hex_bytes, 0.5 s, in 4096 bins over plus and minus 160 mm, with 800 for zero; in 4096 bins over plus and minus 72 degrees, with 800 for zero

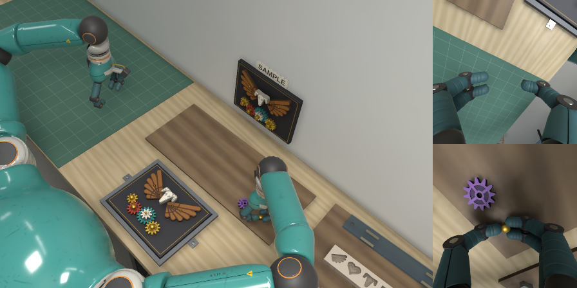R 168 1066 567, 0 100 -1, 97 0 26, 6, tips 0 -14 130, 12 9 131, -12 10 131. L -278 906 872, 1 100 -1, -37 -1 -93, 49, tips 0 34 131, 12 -33 131, -12 -33 131. Base. Camera 1074, 3 79 61, 100 -4 0

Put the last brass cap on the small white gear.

8097CF7258008007F2FFF8008207F38007F47FA8007E57FA8008008008008008009A5800800800800800800800800800800800800
